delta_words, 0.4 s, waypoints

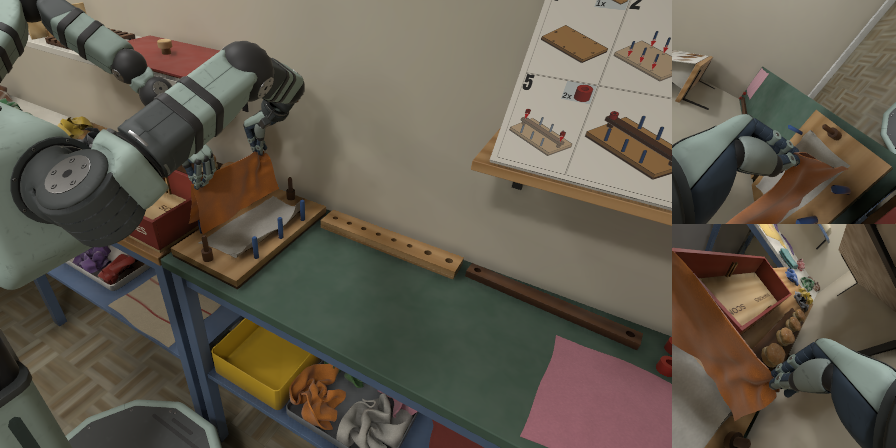R -186 514 1034, 0 100 1, -83 0 56, 0, tips 12 36 105, 18 45 106, 2 41 105, -11 38 102. L -295 512 865, -1 100 -1, -83 0 55, 0, tips 13 -33 105, 19 -41 105, 4 -40 106, -11 -39 102. Base. Camera 694, 1 58 81, 100 -2 0

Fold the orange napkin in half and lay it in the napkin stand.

R right 9 near 6 open 1t504532485i498480491m502492496r500500500 L right 9 up 3 near 7t503473487i497514494m500509495r500500500 B500500500
